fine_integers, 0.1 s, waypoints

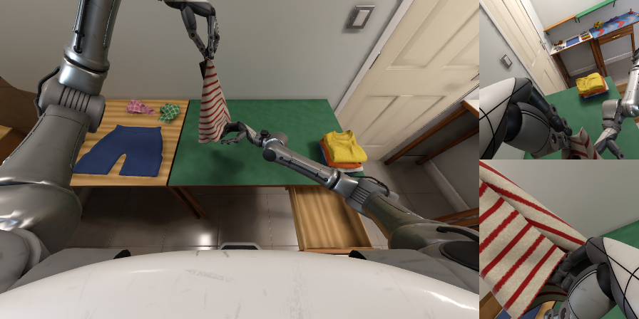R 595 74 976, -21 95 -24, 97 23 5, 37, tips 14 24 135, 25 77 135, 6 78 135, -11 77 131. L 635 91 1286, -13 -14 -98, -32 94 -9, 0, tips 17 -43 135, 25 -55 136, 9 -53 136, -11 -51 131. Base. Head 0 56. Camera 127 1 1497, 55 0 -83, 0 -100 0
59517,7380,97619,-11599,-15363,-9776,3703,1421,2428,13451,2516,7742,13525,637,7759,13509,-1141,7729,13132,63452,9084,128616,4736,-29427,1791,0,1728,-4343,13511,2527,-5484,13595,873,-5256,13583,-1129,-5112,13147,0,0,0,25,9785

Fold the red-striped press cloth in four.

60535,6718,98314,-10262,-16068,-8642,3713,1433,2456,13471,2454,7811,13528,643,7778,13504,-1136,7770,13175,63521,9021,128655,4856,-29339,1785,35,2311,-8450,11326,1922,-3194,12526,497,-4006,12913,-1130,-5187,13145,-10,49,-1,65,9776
